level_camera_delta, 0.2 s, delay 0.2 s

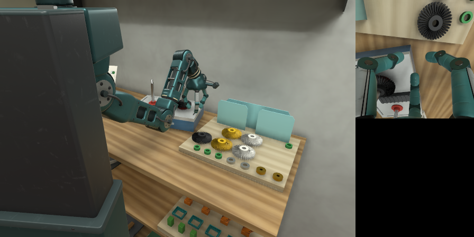R 81 414 931, 0 100 1, -85 1 -53, 45, tips 0 -31 153, 27 15 152, -26 15 152. Base. Camera 1366, 0 45 89, 100 0 0

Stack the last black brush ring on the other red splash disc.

R525553437498512501501t500500500i500500500m500500500 B500500500
